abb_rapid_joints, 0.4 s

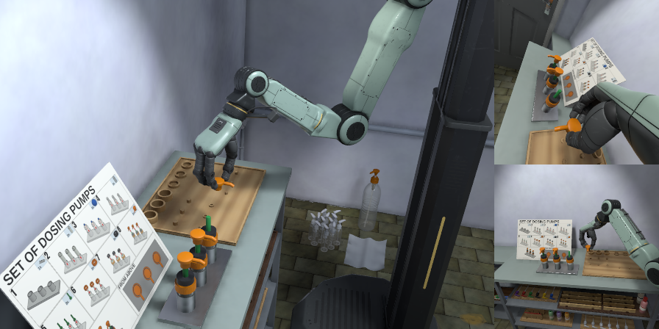R joints -32 13 111 12 -90 -17, 510 336 182, 0 0 -100, 61 79 0, 26, tips 19 31 149, 31 76 150, 8 77 150, -14 52 67. Torso joints 742. Camera 267 1446 883, 13 -86 -50, -98 -17 4
MoveAbsJ [-31.6,13.5,111.1,12.1,-89.5,-16.8], vmax, fine, tool0;
g_MoveTo 26.3;
Set_thumb [19.1,30.7,148.6];
Set_index [30.8,75.6,150.1];
Set_middle [8.3,76.6,149.5];
Set_ring [-14.2,52.0,67.4];
Set_torso [742.3];

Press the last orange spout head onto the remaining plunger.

MoveAbsJ [-40.8,20.5,102.5,7.1,-86.3,-10.0], vmax, fine, tool0;
g_MoveTo 11.8;
Set_thumb [21.1,47.6,144.5];
Set_index [29.3,66.7,147.4];
Set_middle [8.1,69.9,146.8];
Set_ring [-14.2,52.1,67.4];
